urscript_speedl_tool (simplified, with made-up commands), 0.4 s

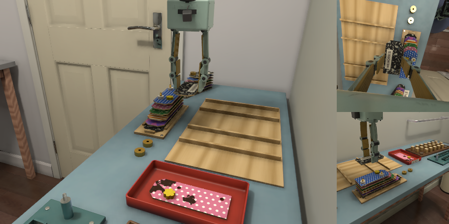R 67 245 780, 1 100 -1, -94 1 35, 64. Camera 1302, 0 41 91, 100 -1 0

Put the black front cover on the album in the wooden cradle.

speedl(in_tool([-0.087, 0.151, 0.017, 0.00, 0.00, 0.00]), a=5)
rq_move(165)
